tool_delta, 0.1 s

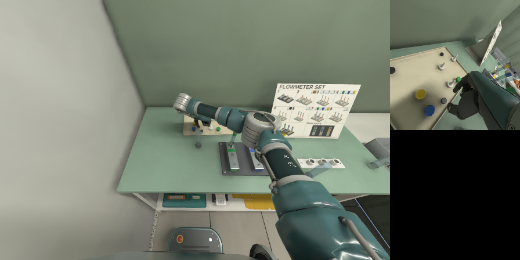R 41 556 499, 0 100 0, 94 0 34, 16, tips 15 25 124, 15 69 126, 6 44 74, -10 40 66, -21 39 60. Base. Camera 1477, 0 77 64, 100 0 0

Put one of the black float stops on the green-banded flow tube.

R501499508500501501501t500500500i500500500m500500500r500501500l500500500 B500500500
